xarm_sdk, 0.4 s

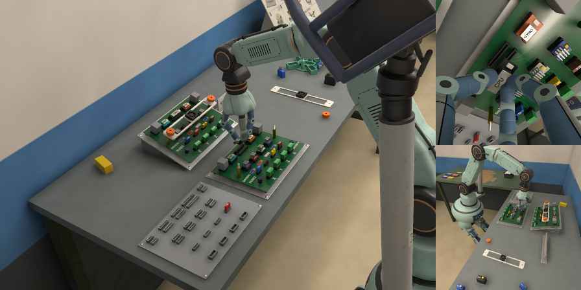R 491 59 72, -10 -3 -99, -88 -45 10, 7, tips 0 -23 146, 5 3 148, -5 2 147. Base. Camera -307 776 820, 64 -50 -59, -64 -76 -6
arm.set_servo_cartesian([490.9, 59.3, 71.9, 174.0, 1.2, -63.0])
arm.set_gripper_position(41)
arm.move_thumb(0.0, -23.0, 145.8)
arm.move_index(5.1, 2.8, 148.2)
arm.move_middle(-5.2, 1.7, 147.3)
base.move(0.0, 0.0, 0.0)

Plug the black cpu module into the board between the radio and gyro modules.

arm.set_servo_cartesian([492.8, 55.2, 50.9, 174.6, -2.1, -66.5])
arm.set_gripper_position(86)
arm.move_thumb(0.0, -10.4, 140.9)
arm.move_index(-15.9, -9.3, 133.1)
arm.move_middle(14.8, -8.5, 133.2)
